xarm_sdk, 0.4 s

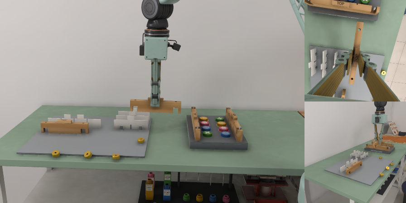R 698 7 165, 1 1 -100, -60 80 0, 17. Base. Camera -93 950 530, 62 -73 -29, -76 -65 0
arm.set_servo_cartesian([698.5, 7.3, 165.1, -179.9, 1.0, -143.0])
arm.set_gripper_position(84)
base.move(0.0, 0.0, 0.0)

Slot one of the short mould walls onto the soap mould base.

arm.set_servo_cartesian([603.8, -38.2, 165.5, -180.3, -0.5, -142.6])
arm.set_gripper_position(38)
base.move(0.1, 0.1, 0.0)
